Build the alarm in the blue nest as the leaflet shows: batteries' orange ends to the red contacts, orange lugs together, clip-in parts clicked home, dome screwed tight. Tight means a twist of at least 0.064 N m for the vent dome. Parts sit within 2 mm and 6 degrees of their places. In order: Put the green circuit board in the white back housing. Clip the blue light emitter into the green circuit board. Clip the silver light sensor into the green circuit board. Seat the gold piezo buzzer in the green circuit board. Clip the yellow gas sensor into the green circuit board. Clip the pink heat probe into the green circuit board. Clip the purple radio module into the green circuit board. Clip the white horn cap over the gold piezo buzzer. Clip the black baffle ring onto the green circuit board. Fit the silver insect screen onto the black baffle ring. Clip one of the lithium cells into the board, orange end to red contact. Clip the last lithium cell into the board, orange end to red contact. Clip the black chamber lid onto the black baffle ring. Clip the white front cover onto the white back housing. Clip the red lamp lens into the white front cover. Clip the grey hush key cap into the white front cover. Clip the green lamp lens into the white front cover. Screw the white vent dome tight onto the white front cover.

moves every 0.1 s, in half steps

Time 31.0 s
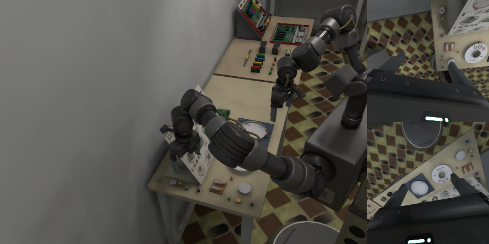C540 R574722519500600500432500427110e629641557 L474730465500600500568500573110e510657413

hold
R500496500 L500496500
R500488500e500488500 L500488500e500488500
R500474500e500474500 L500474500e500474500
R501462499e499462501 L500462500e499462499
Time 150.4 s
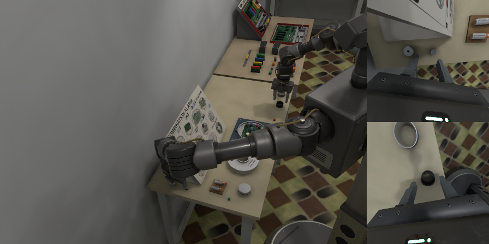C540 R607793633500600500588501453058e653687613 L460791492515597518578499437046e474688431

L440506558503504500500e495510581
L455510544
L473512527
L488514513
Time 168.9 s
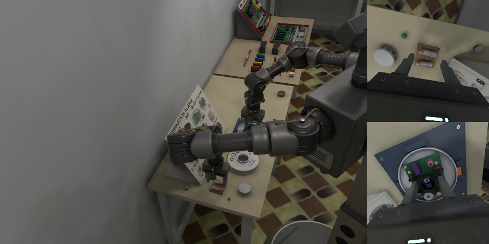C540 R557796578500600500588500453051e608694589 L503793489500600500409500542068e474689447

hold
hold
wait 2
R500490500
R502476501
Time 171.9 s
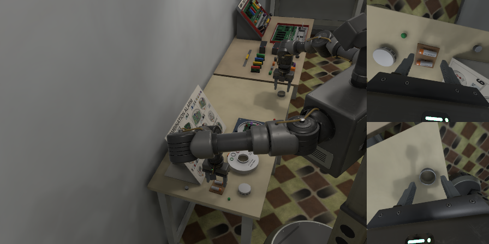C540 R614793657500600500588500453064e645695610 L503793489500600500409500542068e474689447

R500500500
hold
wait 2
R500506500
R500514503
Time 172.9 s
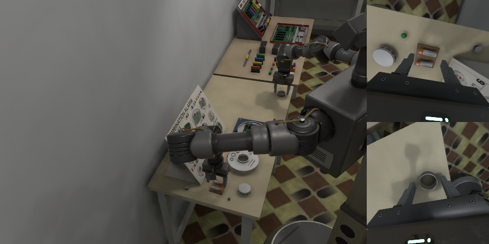C540 R614799658500600500588500453064e642700608 L503793489500600500409501542068e474689447

R500506500
hold
R502500501
R502500501500500500472
hold
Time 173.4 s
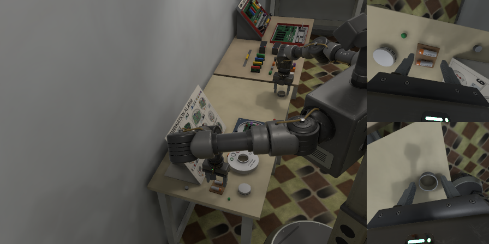C540 R614799658500600500588500453064e641701608 L503793489500600500409500542068e474689447

R500500500
hold
hold
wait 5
R503500500
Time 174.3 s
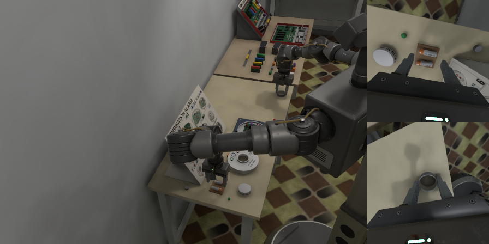C540 R614799658500600500588500453044e641701608 L503793489500600500409500542068e474689447

hold
hold
hold
R498490499
R496478495
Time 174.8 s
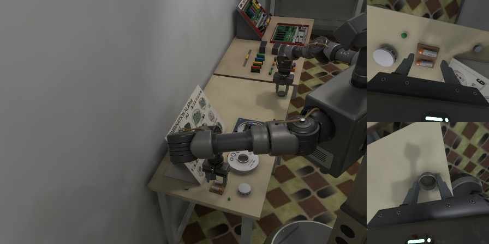C540 R614799658500600500588500453044e642701608 L503793489500600500409500542068e474689447

R485464479
R472460460
R456466438
R445478420
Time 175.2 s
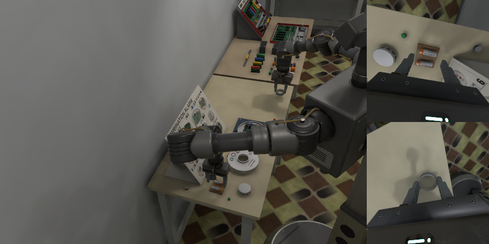C540 R609792651500600501588500453044e647693611 L503793489500600500409500542068e474689447

R436486411
R436488411
R436490411
R437490410
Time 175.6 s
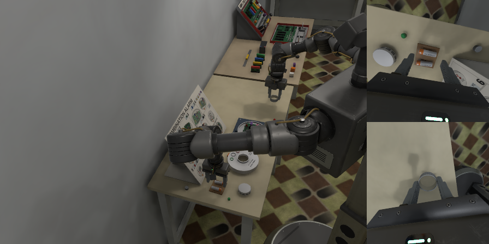C540 R596789633500600501588500453044e645690611 L503793489501600500409501542068e474689447

R437490410e462490487
R436488411
R436488411
R436490411
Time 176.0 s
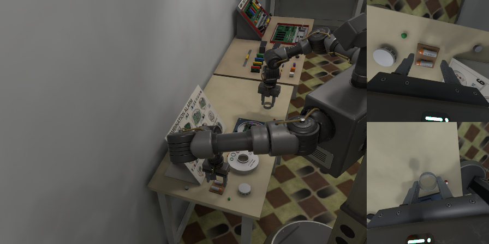C540 R583787614500600501588500453044e637689608 L503793489500600500409501542068e474689447

R437490410
R436490408
R436488411
R436488411
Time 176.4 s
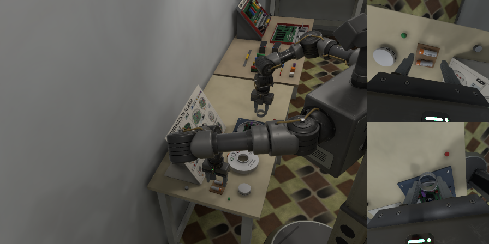C540 R570785596500600500588500453044e624690602 L503793489500600500409500542068e474689447

R442490420
R449494428
R460504443e456500465
R469514458
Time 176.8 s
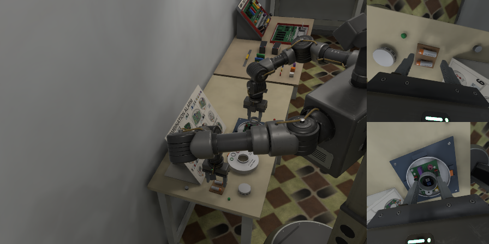C540 R559784581500600500588500453044e613691594 L503793489500600500409500542068e474689447

R482518477
R493516490
R501510498
hold
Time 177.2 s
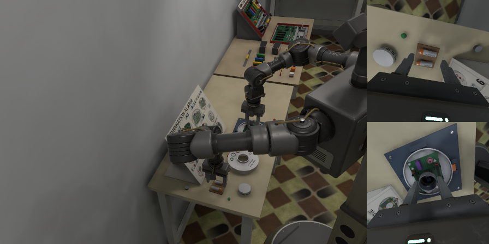C540 R557787578500600500588500453044e610693591 L503793489500600500409501542068e474689447

hold
hold
hold
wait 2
R498506499
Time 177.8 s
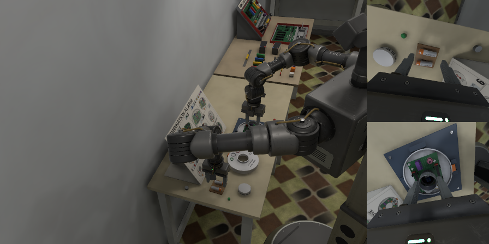C540 R557787578500600500588500453044e610693591 L503793489500600500409501542068e474689447

R498510499
R498512499
R500508500499500502500
R500510500
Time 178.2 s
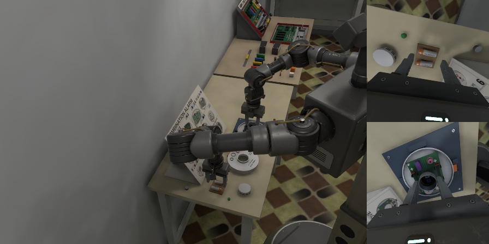C540 R557789578500600500588500453044e610694591 L503793489501600500409501542068e474689447

R500510500
R500512500
R500512500
R500512500
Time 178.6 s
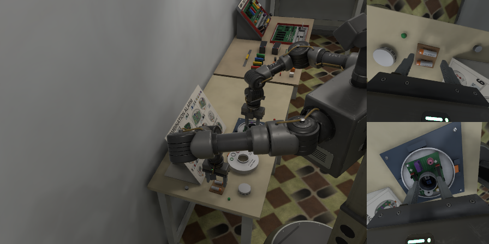C540 R557791578500600500588500453044e610696591 L503793489500600500409500542068e474689447

R500512500
R500512500
R500512500
R500512500
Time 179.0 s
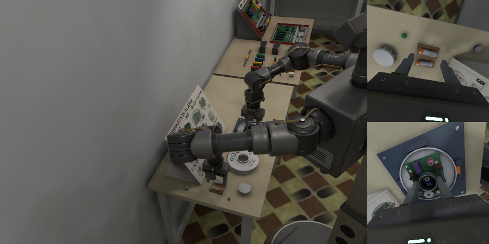C540 R557794578500600500588500453044e610697590 L503793489500600500409500542068e474689447

R501510498
R503506500
R503504500
hold
hold
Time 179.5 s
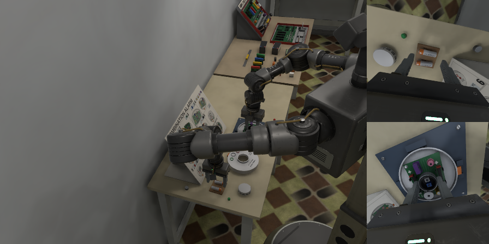C540 R557795578500600500588500453044e610698590 L503793489500600500409500542068e474689447

L501506498
L501514496
L499522494
L499528494
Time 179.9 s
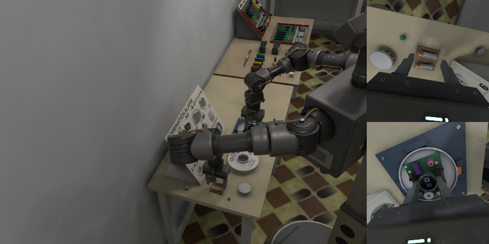C540 R557795578500600500588500453044e610698590 L503796488500600500409500542068e474691447

R501502498 L500524497
R503500500 L501516498
L502506501502500501500
R502500501
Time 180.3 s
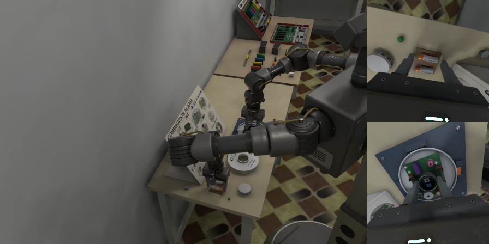C540 R557795578500600500588500453044e610698590 L503799488500600500409500542068e474693447

R500500500
R500500500500500500510 L500500500500500500472
R500500500500500500506
R500500500
hold
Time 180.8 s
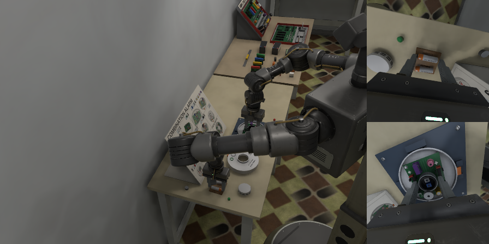C540 R557795578500600500588500453050e610698590 L503799488500600500409500542050e474693447

hold
hold
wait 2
R500488500 L501490498
R502476501 L502476501
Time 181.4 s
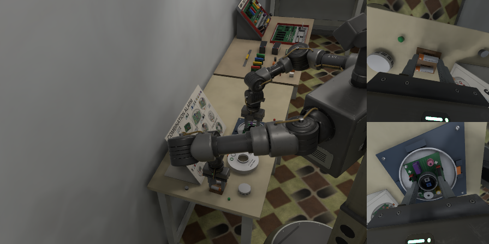C540 R557794578500600500588500453050e610698590 L503798488500600500409500542049e474693447

R508456516 L505456511500494500500
R517448535 L511444525499488502500
R532454565 L527452554499474502500
R545474587 L541472582498460499500e511486597
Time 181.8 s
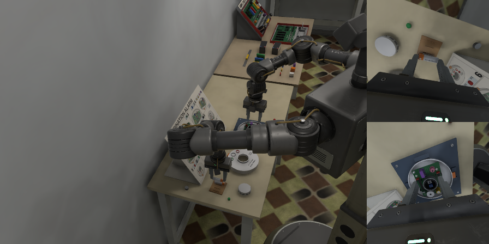C540 R561784587500600500588500453050e615691595 L506789495500600501405499530049e474688452

R552486602 L547488599498452499500e521494617
R552490605 L547494601500452500500
R552488602 L548494600502450501500
R551488599 L550494598502450501500
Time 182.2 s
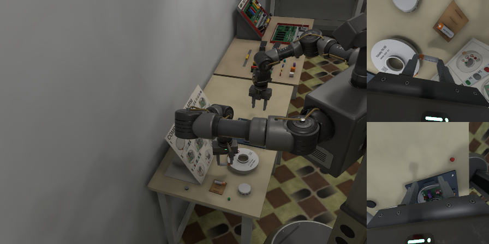C540 R572782608500600499588500453050e626688603 L516787515500600500400500496049e479688474

R550488601e536484522 L550494598500450500500
R550488601e533480516 L548494600500450500500
R546490596 L548494600500450500500
R543492583 L548494597502452501500
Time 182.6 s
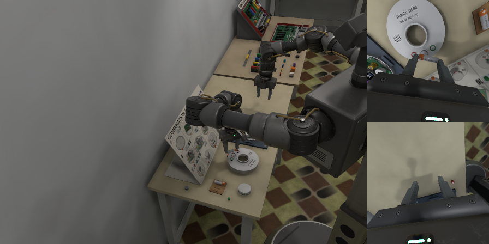C540 R581780628500600499588500453050e633685607 L526786536500600499408500461049e489690493

R534490569 L548494600502452501500
R527492554 L548494600502450501500
R518494536 L547494599501450498500
R512498524 L547494599502452501500
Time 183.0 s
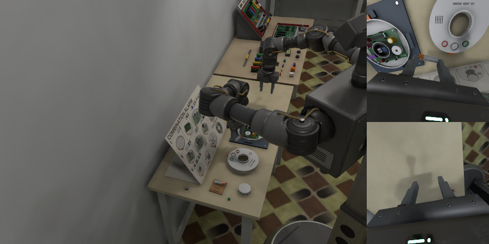C540 R587779638500600500588500453050e634685607 L536785556500600500427500432049e502692509

L547494599502452501500
L548494594502452501500e590492570
L544498586500456500500e591486562
L535502575502464501500
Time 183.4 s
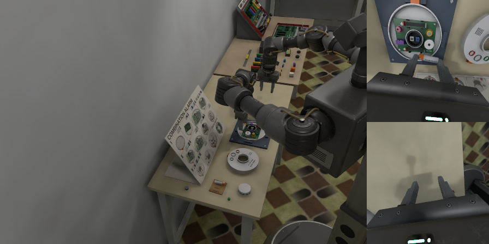C540 R587779639500600500588500453050e634685607 L545784575500600499452499412049e520691523

L526518556503474500500
L515530533502484501500
L505532516502492501500
L501522506
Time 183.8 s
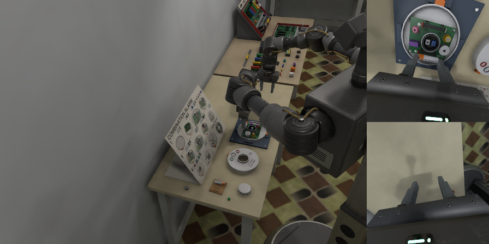C540 R587779639500600500588500453050e634685607 L548790581500600500462500408049e531695528

hold
L501502498500500500500
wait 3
L498500499
hold
hold
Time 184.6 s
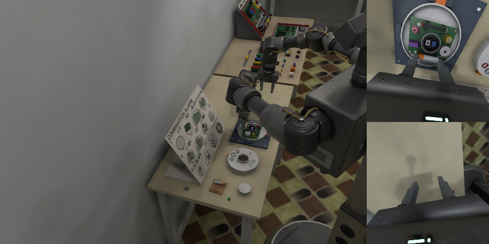C540 R587779639500600500588500453050e634685607 L548790581500600500462500408049e531696528

hold
L499504502
L499508502500498500500
L500510500
L500510500
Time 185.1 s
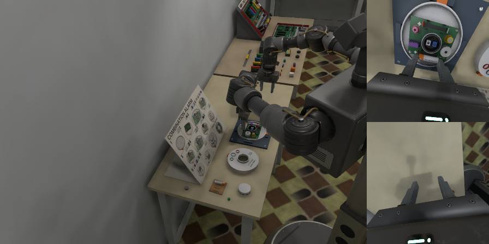C540 R587779639500600500588500453050e634685607 L548792582500600500463500407049e532697528

L500510500
L500510500
L500510500
L500510500
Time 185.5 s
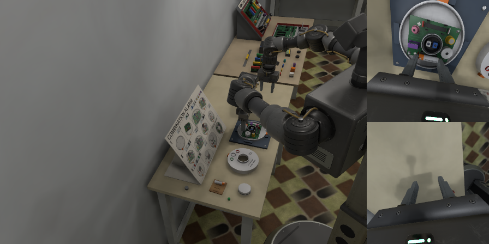C540 R587779639500600500588500453050e634685607 L548794582500600500463500407049e533699528

L500510500
L500514500
hold
hold
